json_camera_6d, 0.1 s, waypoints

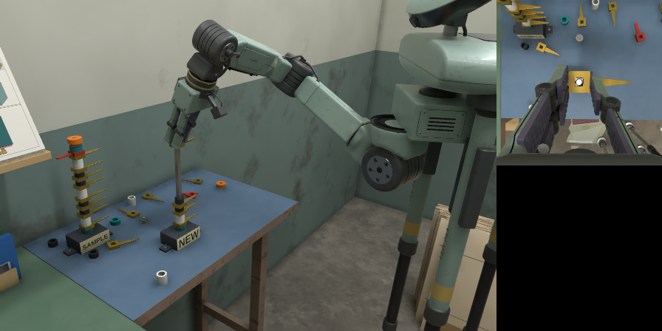R -160 -67 981, -38 72 58, 58 -30 76, 25. Base. Camera 608, 3 -92 -39
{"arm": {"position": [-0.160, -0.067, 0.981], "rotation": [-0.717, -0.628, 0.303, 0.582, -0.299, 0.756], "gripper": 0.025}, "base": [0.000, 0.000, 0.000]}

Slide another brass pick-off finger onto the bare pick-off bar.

{"arm": {"position": [-0.162, -0.015, 1.003], "rotation": [-0.717, -0.628, 0.303, 0.582, -0.299, 0.756], "gripper": 0.016}, "base": [0.000, 0.000, 0.001]}
